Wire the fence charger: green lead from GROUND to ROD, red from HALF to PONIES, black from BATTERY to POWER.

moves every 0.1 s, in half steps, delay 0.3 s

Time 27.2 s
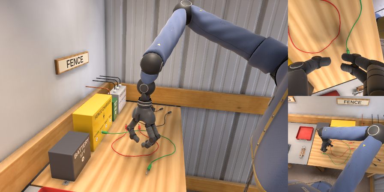C520 R507628428498600493585498448026t500475659i515524660m485524660e551483516

R516574484500482500500
R505556493500494500500
R501530498
hold
hold
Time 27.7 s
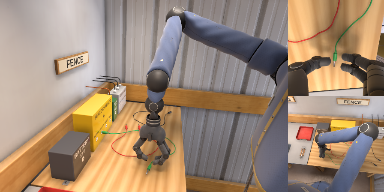C520 R515644421501600493596497471026t500475659i515524660m485524660e542493510

hold
hold
hold
hold
hold
R499498497
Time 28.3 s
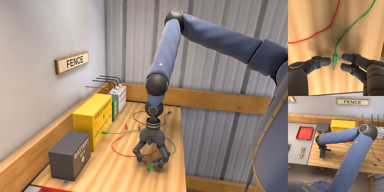C520 R515645421501600493596497471026t500475659i515524660m485524660e542495510

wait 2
R501498498
hold
R501502498
R500510500
R500518500
R500520500499500502500
R503520499e498516506
R503516499
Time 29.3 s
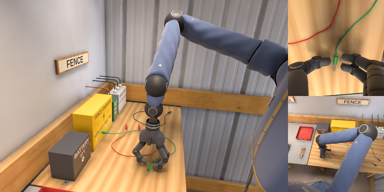C520 R514648421501600493596497471026t500475659i515524660m485524660e541497510

R502510497
hold
Ri500500501
Rt500503500i500497501m500496500
Rt500504500i500496501m500495500
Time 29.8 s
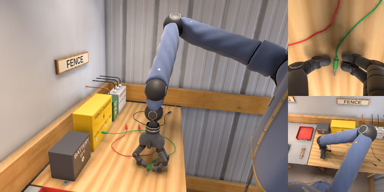C520 R515651421500600493596498471026t500475658i515523659m485524660e541499510

Rm500495500
Rt500503500i500496501m500495500
Rt500503501i500496501m500495500
Ri500496501m500495500
Rt500503501i500496501m500495500
R501502498t500503500i500496501m500495500
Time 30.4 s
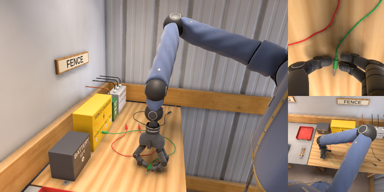C520 R515651421500600493596498471016t500479658i515519659m485517660e541499510

Rt500500501i500496501m500499500
Rt500498500i500496501m500501500
Rt500503498i500498499m500496498
Rt500513493i500492496m500488494
Rt500521487i500486492m500482490
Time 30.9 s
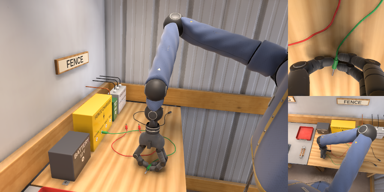C520 R515651421500600493596498471008t500482658i515513659m485513660e541499510

Rt500523485i500483490m500480488
Ri500483490
Ri500483490m500480488
Rt500522485m500479488
Ri500482490
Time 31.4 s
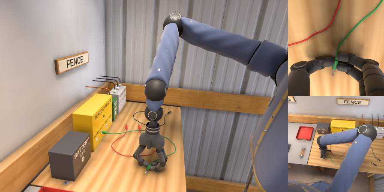C520 R514651421500600492596498471003t500485657i515511658m485511659e541499510

hold
R501498498
R501484498
R502464497500502500500
R502438497500504500500t500523484i500482490m500478487
R506418502500508500500e531442514
R516402518500512500500e551430528
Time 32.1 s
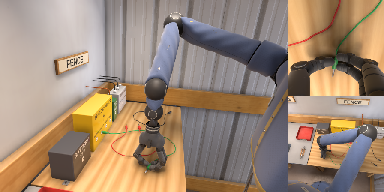C520 R515648421500600492595498470003t500485658i515510658m485511660e542497511

R533404537501514498500t500524483i500482489m500478487e566432545
R547422559501518498500e580448564
R559438574499520497500e591460576
R566456581499522497500e596474583
R568462585501522498500e601480583
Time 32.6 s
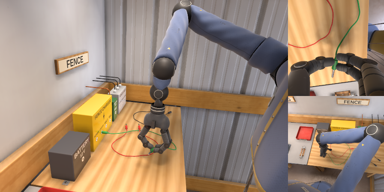C520 R520626429499600493591498460002t500485658i515509659m485510660e556480520

R564466587501524498500e606486579
R560468589501524498500e613492579
R548476596501526498500e617498577
R537482605501526498500e617508570
R522490610501528498500e611514564
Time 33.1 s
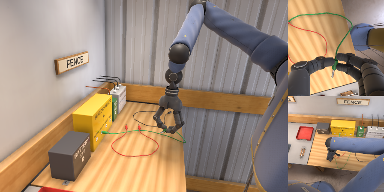C520 R537616452498600492581497442002t500485658i515509659m485510660e583474541

R510496609501528498500e601524557
R504502612503528499500e594534554
R501502612503528499500e594568561
R499502611503528499500e591594565
R500504614501528498500e588582553
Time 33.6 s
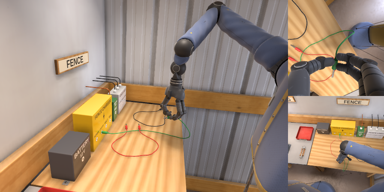C520 R542614481496600492565497424002t500485658i515509659m485510660e612479557

R498504613503528499500
R491504610503528499500
R467506598503528499500
R441512586503528499500e487512501
R412516561503526499500e444502491
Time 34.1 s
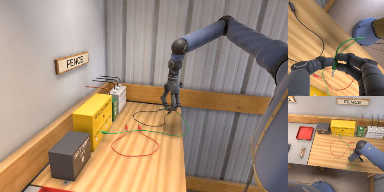C520 R541616510495600493544496410002t500485658i515509659m485510660e633495569

R396518538503526499500e415504483
R389520521504524501500e405504479
R386520514503522502500e405508476
R387518513503522502500e404512473
R387520513502522501500e399520470
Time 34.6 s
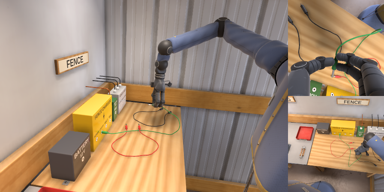C520 R520621526496600495521496402002t500485658i515509659m485510660e619496566

R384526510502520501500e397526466
R387532510501516503500e403530465
R399546509502512504500e413538467
R421554506502510504500e427542472
R447556503
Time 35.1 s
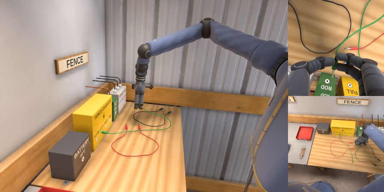C520 R491628530496600496503496400002t500485658i515509659m485510660e594500558

R467544499
R482526498
R489506495502500501500
hold
hold
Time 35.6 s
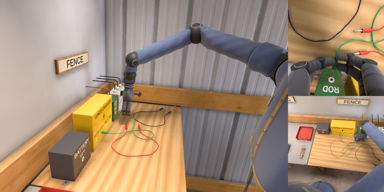C520 R478640532494600497499497400002t500485658i515509660m485510660e581508553

R501498498
hold
hold
hold
hold
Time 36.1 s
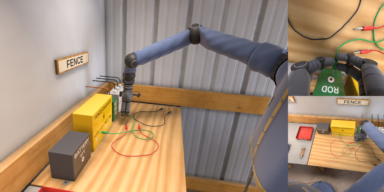C520 R477640532494600497499497400002t500485658i515509660m485510660e581508553

hold
hold
R502496497
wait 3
R494496498500502500500
R489498498499504497500
R488498499
R487498498501502498500
R486496500
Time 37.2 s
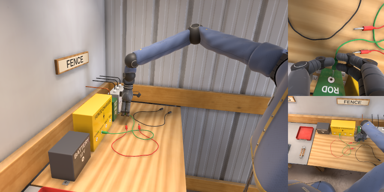C520 R476640532494600497498497400002t500485658i515509660m485510660e580509552

R486496500
hold
R496496499
hold
hold
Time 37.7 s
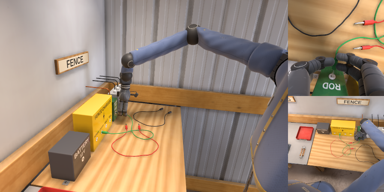C520 R473641532496600497496497400002t500485659i515509660m485510660e576509550

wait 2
R497494498
R492492497
R489492498
R488492499
R488492499
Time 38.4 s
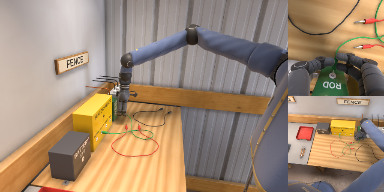C520 R472641532496600497496497400002t500485659i515509660m485510661e575509550

R486494500t500525482i500481488m500477486
R486494500
R486494500
R483494500
R480494501
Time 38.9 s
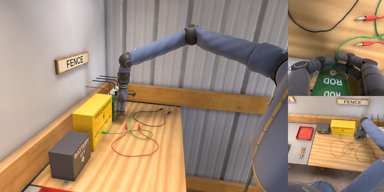C520 R470640533496600497496497400002t500485659i515509660m485510661e573510548

R478494500
R476494500
R481496499
R483496500
hold
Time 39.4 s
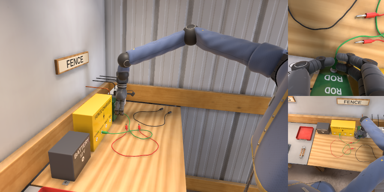C520 R467640533496600497496497400002t500485659i515510660m485510661e571510547

hold
R488496499t500525481
R489496498t500518488i500488492m500485490
R492496497t500503495i500502498m500501496
R495496497t500492500i500513500m500512498
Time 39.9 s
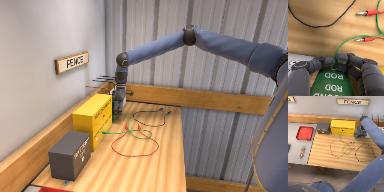C520 R466640533496600497496497400002t500485660i515510660m485510661e570511546

R499496494t500489501i500514501m500513499
R507494493t500489502m500513501e500498500
R509494494t500495500i500505501m500510502
Rt500500499i500501500m500506501
Rm500499500
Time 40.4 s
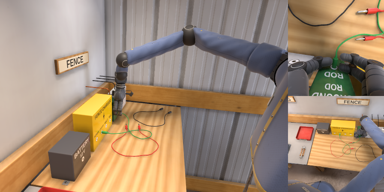C520 R466640533496600497496497400025t500475660i515523660m485522659e571510547

hold
Rm500497500
Rm500498500
R504488498
R508472498
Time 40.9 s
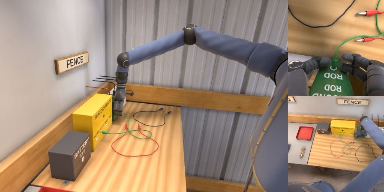C520 R467640533496600497496497400027t500475659i515524660m485525660e572509547

R517454490500502500500
R524442475500504500500
R528444459500518500500
R531458444500540500500e514490507
R530476435500558500500e510500507
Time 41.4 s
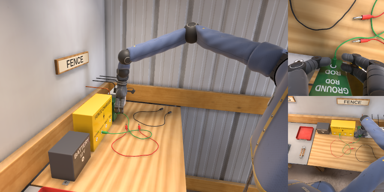C520 R470632531495600498495497400026t500475659i515524660m485524660e576505549

R523488438500564500500e504510505
R521496444498566499500e498518503
R518500445498568499500e493524503
R519504448500568500500e490524500
R517510446500568500500e485526497
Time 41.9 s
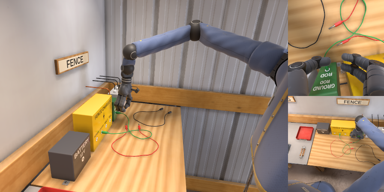C520 R476626517494600501449497414026t500475659i515524660m485524660e579504551

R517522451500568500500e482530495
R515534457500568500500e477534491
R512546465502560501500
R508556474502550501500
R505556486500534500500
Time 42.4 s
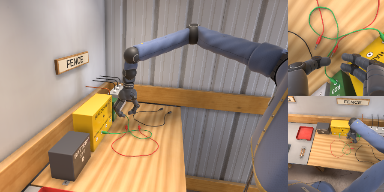C520 R480631505495600504409497459026t500475659i515524660m485524660e575510550

R503552495
R501536498
R501514498
R502500497
hold
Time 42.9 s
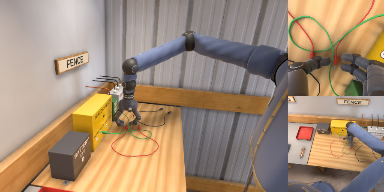C520 R482645502497600506401498484026t500475659i515524660m485524660e571520549

hold
hold
R499506504502502501500
R499516509t500506497i500495498m500495498
R500520510t500503500i500497500m500497500
R498516506500502500500t500505497i500495498m500495498e495508497
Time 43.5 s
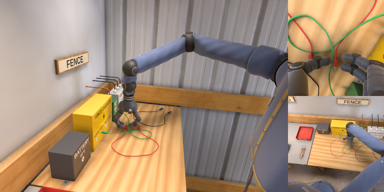C520 R481646502496600506401497484026t500475659i515524660m485524660e571521549

R490508500t500513493i500489495m500489495e490504493
R482498495t500501500i500499500m500499500
R480496494t500506498i500494498m500494498
R480498494t500493505i500504503m500505503
R485504497t500495504i500504503m500504503
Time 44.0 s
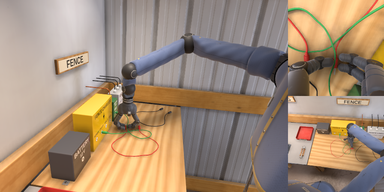C520 R479650504496600506401497485006t500486654i515515657m485515657e570522548

R492510497t500494504
R499508497i500502501
Rt500499501
Rt500506501i500496501m500495500
Rt500505501
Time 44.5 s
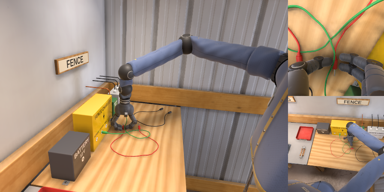C520 R476651503496600506401497485016t500480658i515518659m485519660e567523546

Ri500496501m500495500
Rt500499500i500495501m500500499
Rt500498500i500495500
Rt500503498i500497499m500496498
Rt500513493i500492495m500488495
